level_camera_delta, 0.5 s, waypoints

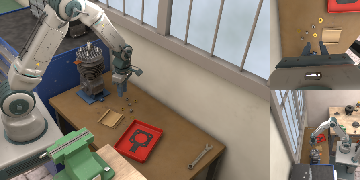R -46 832 1051, -1 100 1, -42 1 -91, 32. Base. Camera 943, 1 61 79, 100 -2 0

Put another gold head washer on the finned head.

R500600500500482500500
